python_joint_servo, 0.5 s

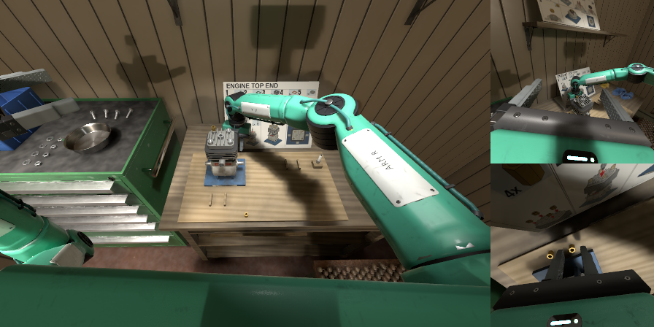R joints 88 -8 -118 41 -65 74 56, 702 65 63, -11 2 -99, -20 -98 0, 31. L joints 26 33 44 141 -89 91 -4, 416 352 481, 79 -61 -7, -61 -78 -10, 110. Torso joints 656. Base. Head 2 50. Camera 132 6 642, 64 3 -77, 4 -100 0
right.servo_j([1.529, -0.133, -2.055, 0.717, -1.126, 1.292, 0.970])
right.gripper.move(0.031)
left.servo_j([0.447, 0.584, 0.767, 2.453, -1.558, 1.581, -0.075])
left.gripper.move(0.110)
torso.move(0.656)
base.move(0.000, 0.000, 0.000)
head.move(0.041, 0.878)

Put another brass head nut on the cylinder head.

right.servo_j([1.521, -0.133, -2.060, 0.723, -1.131, 1.279, 0.987])
